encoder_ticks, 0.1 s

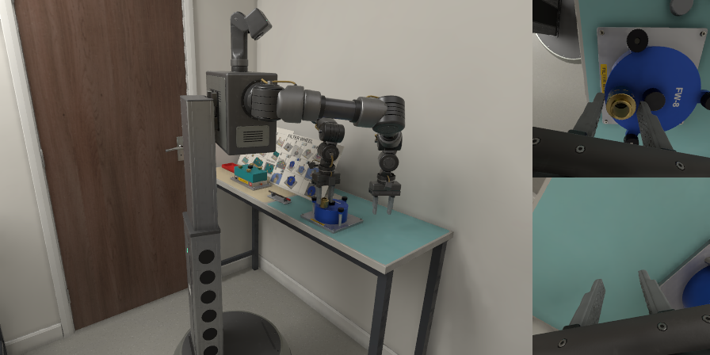R joints 87 22 -120 78 -59 3 76, 569 -236 90, -1 -1 -100, -95 31 0, 47. L joints 81 -16 -109 85 -73 -7 105, 388 -92 104, 0 0 -100, 100 8 0, 45. Torso joints 904. Base. Camera -313 -1297 639, 33 89 -30, 94 -34 1
3037,2303,679,2940,1377,2086,2911,47,2965,1867,807,3013,1221,1963,3247,45,904,0,0,2048

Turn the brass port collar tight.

3037,2303,680,2941,1376,2086,2911,47,2959,1870,818,3015,1208,1955,3598,45,904,0,0,2048
